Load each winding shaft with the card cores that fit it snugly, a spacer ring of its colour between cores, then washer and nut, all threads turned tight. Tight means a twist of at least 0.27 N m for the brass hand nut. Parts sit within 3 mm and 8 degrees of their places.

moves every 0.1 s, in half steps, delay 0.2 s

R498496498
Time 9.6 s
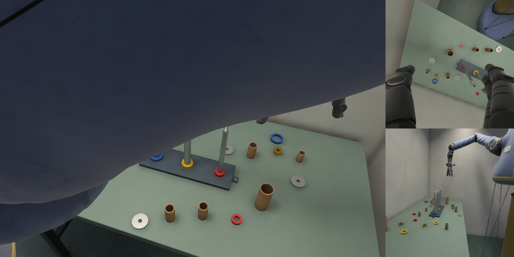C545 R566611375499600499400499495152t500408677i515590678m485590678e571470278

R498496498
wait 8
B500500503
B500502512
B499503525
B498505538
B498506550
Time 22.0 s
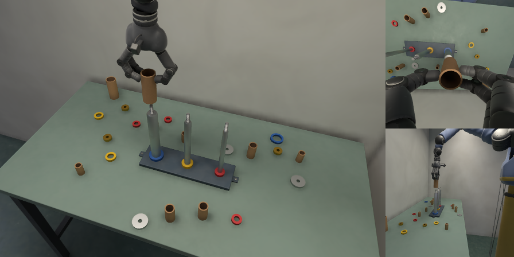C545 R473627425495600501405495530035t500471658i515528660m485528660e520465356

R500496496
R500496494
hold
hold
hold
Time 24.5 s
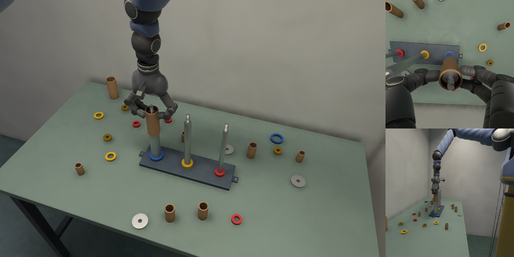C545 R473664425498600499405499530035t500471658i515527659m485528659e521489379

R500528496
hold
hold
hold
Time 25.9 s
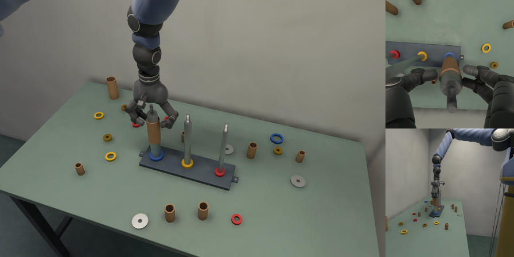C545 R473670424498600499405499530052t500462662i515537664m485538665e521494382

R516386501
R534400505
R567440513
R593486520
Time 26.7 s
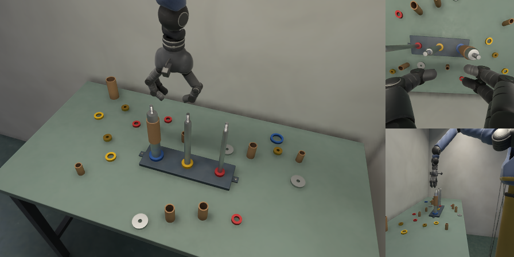C545 R494648429498600499405498530054t500462663i515538666m485538665e521474365

R597550518
R599550520
R599552520
R599552522
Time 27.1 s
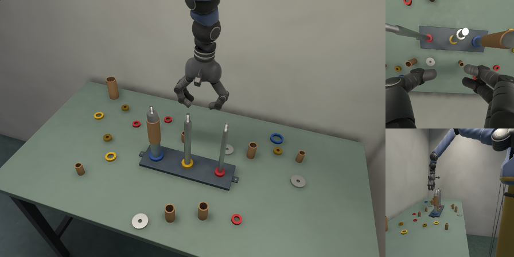C545 R515659434498600499405498530054t500462663i515538666m485538665e523480369

R597552522
R597552520
R599552520
R599552520
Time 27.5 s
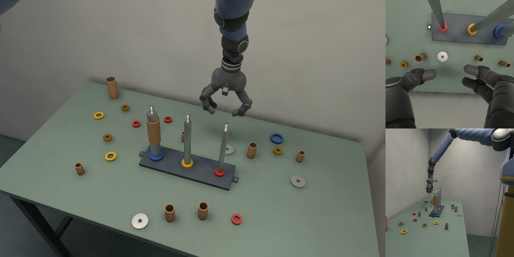C545 R535670439498600499405498530054t500462663i515538666m485538665e524489375

R597552522
R597552522
R597552520
R597552520
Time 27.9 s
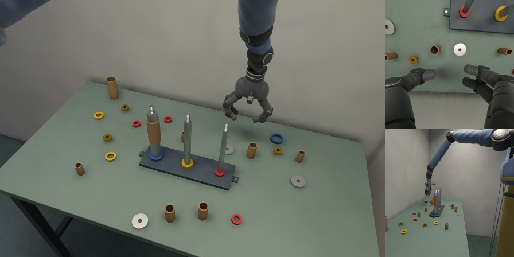C545 R556682443497600499405498530054t500462663i515538666m485538665e525502381

R597552520502502500500
R595554520
R581550516
R563546513
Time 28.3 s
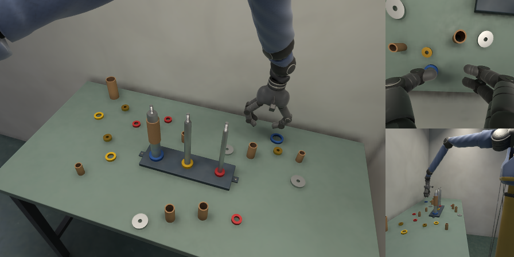C545 R577693448497600499405497531054t500462663i515538666m485538665e524519389

R552540510504500496500
R536534508
R520526505
R508522504
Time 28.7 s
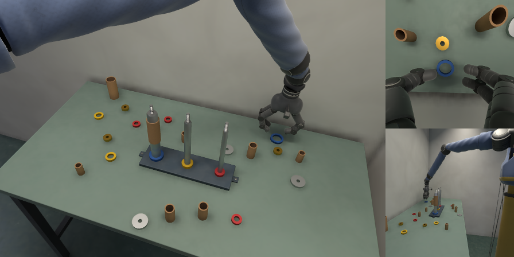C545 R591704451497600499405498530054t500462663i515538666m485538665e520539396

R498514498e471588521
R492504494e481560513
R488494495502500500500e494532504
hold
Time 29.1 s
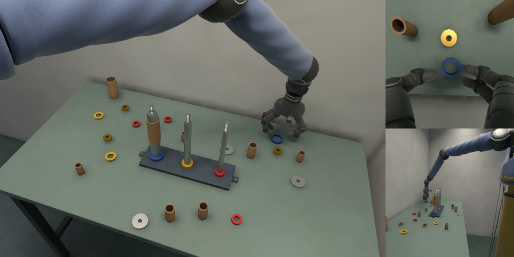C545 R594709452498600499405498530054t500462663i515538666m485538665e515554401

hold
R488490497
R488504497
R486516497
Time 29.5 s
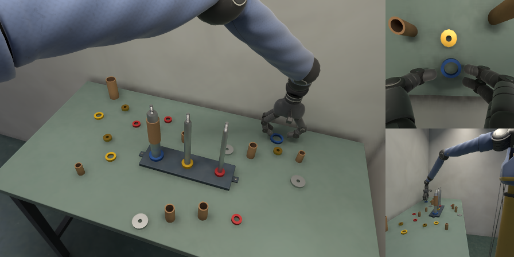C545 R594709452497600500405498530054t500462663i515538666m485538665e515555401

R488520495e494554494
R490516496e497544488
R490514496
R490512496
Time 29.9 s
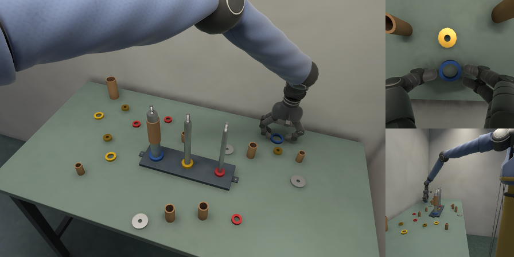C545 R594714452498600500405498530054t500462663i515538666m485538665e514560401

R490506496
hold
hold
R488500501t500506496i500495495m500495495
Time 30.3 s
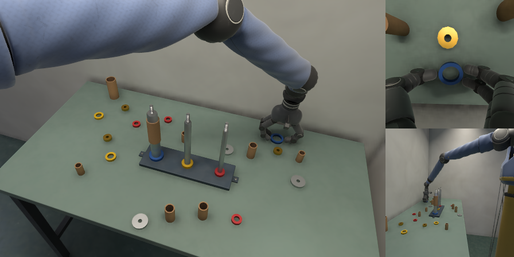C545 R594717451498600500405498531054t500462662i515538665m485538665e514564400

R488502501
R488502501t500504497i500495496m500495496
Rt500496502i500501500m500501500
Rt500498503i500500501m500500501
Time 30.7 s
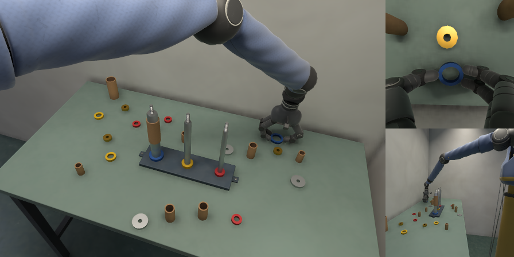C545 R594718452498600500405498531046t500466659i515535661m485534661e514566400

R488494499t500501502i500498500m500498500
Rt500503501i500497500m500496500
Rm500497499
Rt500504499i500497498m500497498
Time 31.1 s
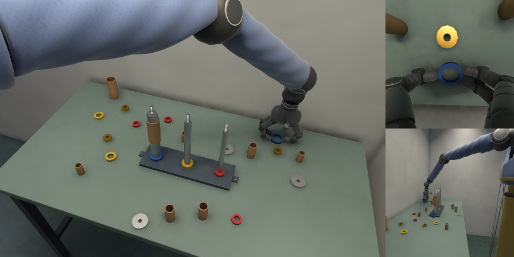C545 R594718452498600500405498531047t500465660i515534662m485534661e514566400

R486494499
R484478499e502486500
R482460499t500504497i500497498m500497498e510454502
R480448497i500496499m500496499
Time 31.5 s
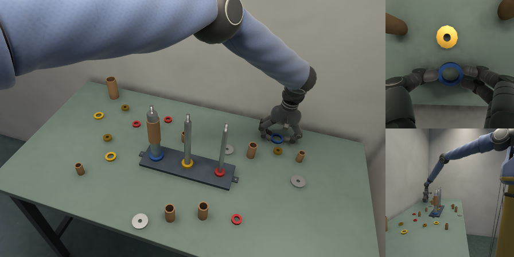C545 R593718452498600500405498531045t500466660i515533661m485533660e514565400

R470448491500500498500
R464452490t500506498i500494499m500494499
R460452490
R455450486
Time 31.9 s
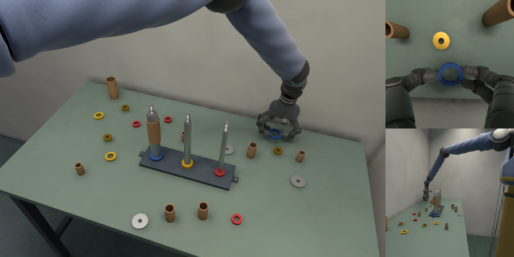C545 R589710451498600500405498530045t500466659i515533660m485533660e517548399

R437442483e509430486
R419432480
R411428478
R409430478
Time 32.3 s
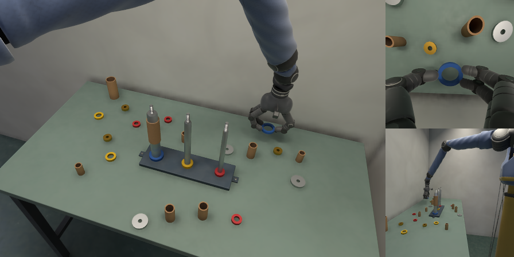C545 R578699449499600501405499530044t500466659i515533661m485532660e521529394

R411432478498500502500
R411432478
R411434478
R411434478
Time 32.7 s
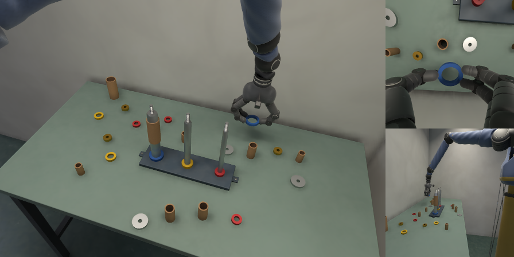C545 R560685445499600500405499530044t500466659i515533661m485532660e522508388

R411432478
R411432478
R411432478
R411434478
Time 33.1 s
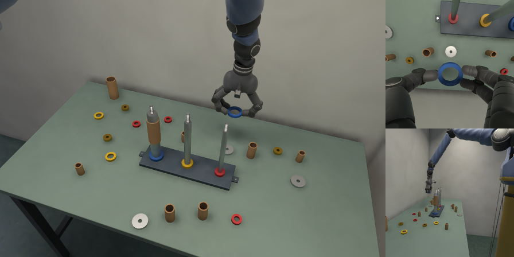C545 R541671441499600500405499530044t500466659i515533661m485532660e520491381

R411432478
R411434478
R407438478
R405446476
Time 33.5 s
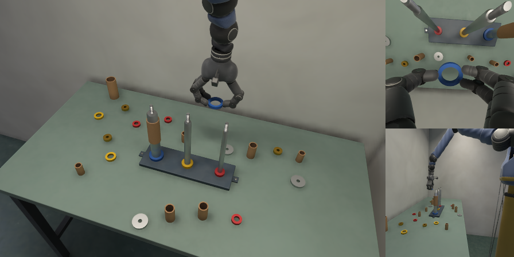C545 R523657436499600500405499530044t500466659i515533661m485532660e518478375

R401454476498500500500
R397464476
R391478475
R391490475
